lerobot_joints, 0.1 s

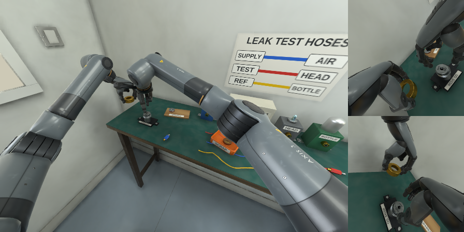R joints 94 12 -53 50 -126 79 -136, 647 166 104, 0 1 -100, 99 17 0, 44, tips 17 17 124, 26 77 125, 6 77 124, -13 40 67. L joints 63 49 -23 73 74 -84 -13, 714 269 114, 1 -1 -100, -79 62 -1, 46, tips 17 -14 124, 26 -76 125, 6 -76 125, -14 -43 57. Torso joints 446. Base. Head 2 36. Camera 138 3 416, 81 2 -59, 3 -100 0
{"right_j1.pos": 94.2, "right_j2.pos": 12.5, "right_j3.pos": -53.1, "right_j4.pos": 50.3, "right_j5.pos": -126.2, "right_j6.pos": 79.3, "right_j7.pos": -135.9, "right_grip.pos": 46, "right_thumb_x.pos": 17.0, "right_thumb_y.pos": 16.7, "right_thumb_z.pos": 123.9, "right_index_x.pos": 26.3, "right_index_y.pos": 77.4, "right_index_z.pos": 125.0, "right_middle_x.pos": 5.6, "right_middle_y.pos": 77.0, "right_middle_z.pos": 124.3, "right_ring_x.pos": -13.1, "right_ring_y.pos": 40.4, "right_ring_z.pos": 66.9, "left_j1.pos": 62.8, "left_j2.pos": 49.4, "left_j3.pos": -23.3, "left_j4.pos": 73.3, "left_j5.pos": 74.0, "left_j6.pos": -83.7, "left_j7.pos": -13.4, "left_grip.pos": 48, "left_thumb_x.pos": 16.5, "left_thumb_y.pos": -13.9, "left_thumb_z.pos": 123.7, "left_index_x.pos": 26.2, "left_index_y.pos": -75.9, "left_index_z.pos": 124.9, "left_middle_x.pos": 5.6, "left_middle_y.pos": -76.2, "left_middle_z.pos": 125.1, "left_ring_x.pos": -13.5, "left_ring_y.pos": -42.8, "left_ring_z.pos": 56.6, "t1.pos": 445.6, "forward.pos": 0.0, "left.pos": 0.0, "turn_left.pos": 0.0, "pan.pos": 1.6, "tilt.pos": 35.9}

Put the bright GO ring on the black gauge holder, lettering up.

{"right_j1.pos": 95.4, "right_j2.pos": 13.2, "right_j3.pos": -52.6, "right_j4.pos": 50.9, "right_j5.pos": -125.3, "right_j6.pos": 80.9, "right_j7.pos": -136.0, "right_grip.pos": 46, "right_thumb_x.pos": 17.3, "right_thumb_y.pos": 16.5, "right_thumb_z.pos": 124.1, "right_index_x.pos": 26.7, "right_index_y.pos": 77.9, "right_index_z.pos": 124.7, "right_middle_x.pos": 5.6, "right_middle_y.pos": 77.4, "right_middle_z.pos": 124.2, "right_ring_x.pos": -13.2, "right_ring_y.pos": 40.4, "right_ring_z.pos": 66.6, "left_j1.pos": 63.0, "left_j2.pos": 49.3, "left_j3.pos": -23.4, "left_j4.pos": 73.1, "left_j5.pos": 74.0, "left_j6.pos": -83.7, "left_j7.pos": -13.5, "left_grip.pos": 32, "left_thumb_x.pos": 18.8, "left_thumb_y.pos": -38.2, "left_thumb_z.pos": 119.2, "left_index_x.pos": 26.1, "left_index_y.pos": -64.8, "left_index_z.pos": 122.9, "left_middle_x.pos": 4.6, "left_middle_y.pos": -64.1, "left_middle_z.pos": 122.0, "left_ring_x.pos": -13.5, "left_ring_y.pos": -42.8, "left_ring_z.pos": 56.7, "t1.pos": 445.6, "forward.pos": 0.0, "left.pos": 0.0, "turn_left.pos": 0.0, "pan.pos": 1.7, "tilt.pos": 35.7}
